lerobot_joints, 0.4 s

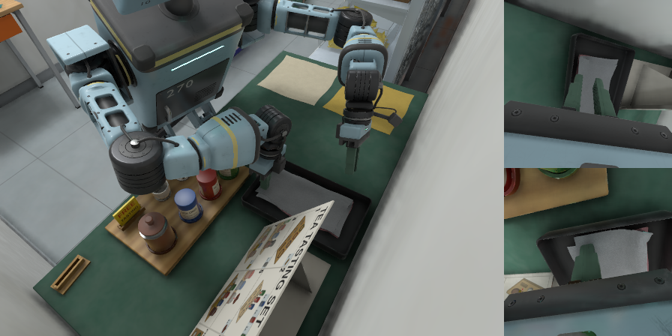R joints 119 12 -99 97 84 -90 69, 468 -30 37, 5 -17 -98, -28 95 -17, 0. L joints 113 39 -82 95 79 -65 -107, 622 134 115, 36 -35 -86, 21 -87 44, 18. Torso joints 372. Base. Camera 833 -352 729, -49 38 -78, 65 76 -4
{"right_j1.pos": 118.7, "right_j2.pos": 12.4, "right_j3.pos": -99.2, "right_j4.pos": 97.2, "right_j5.pos": 84.3, "right_j6.pos": -90.1, "right_j7.pos": 69.1, "right_grip.pos": 0, "left_j1.pos": 112.8, "left_j2.pos": 39.4, "left_j3.pos": -81.6, "left_j4.pos": 94.8, "left_j5.pos": 78.9, "left_j6.pos": -64.8, "left_j7.pos": -107.0, "left_grip.pos": 17, "t1.pos": 371.7, "forward.pos": 0.0, "left.pos": 0.0, "turn_left.pos": 0.0}

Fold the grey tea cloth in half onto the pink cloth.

{"right_j1.pos": 118.5, "right_j2.pos": 12.7, "right_j3.pos": -99.3, "right_j4.pos": 97.0, "right_j5.pos": 84.1, "right_j6.pos": -89.9, "right_j7.pos": 68.7, "right_grip.pos": 0, "left_j1.pos": 112.8, "left_j2.pos": 39.4, "left_j3.pos": -81.6, "left_j4.pos": 94.8, "left_j5.pos": 78.9, "left_j6.pos": -64.8, "left_j7.pos": -107.0, "left_grip.pos": 17, "t1.pos": 371.7, "forward.pos": -0.1, "left.pos": 0.0, "turn_left.pos": 0.0}
